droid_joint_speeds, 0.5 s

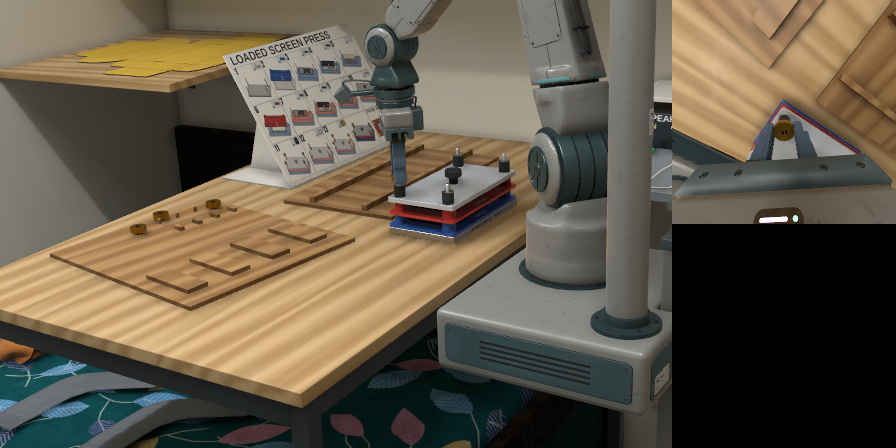R joints 40 12 29 125 -8 45 -45, 425 -90 948, -1 0 -100, 63 -77 -1, 27. Torso joints 481. Base. Camera -539 1342 1461, 58 -75 -33, -80 -59 -7

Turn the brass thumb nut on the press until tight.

[-0.30, -0.03, -0.33, 0.01, 0.11, -0.01, 1.86, 0.99, 0.000, 0.000, 0.000, 0.000]
